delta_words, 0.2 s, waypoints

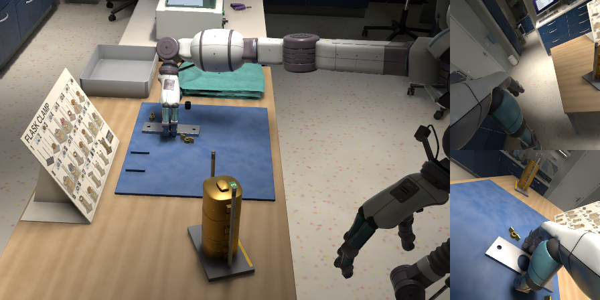R -142 985 1674, -1 100 -1, -6 -1 -100, 72, tips 21 12 153, 34 105 155, 9 104 154. L 302 697 757, -1 100 0, 91 1 41, 119, tips 22 14 152, 30 -130 154, 6 -130 154. Base. Camera 1019, 2 54 84, 100 -4 0

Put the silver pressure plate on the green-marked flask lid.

R down 3 near 1 tipaway 0 open 1t500501500i500500500m500500500 L right 0 tipaway 0 B500500500
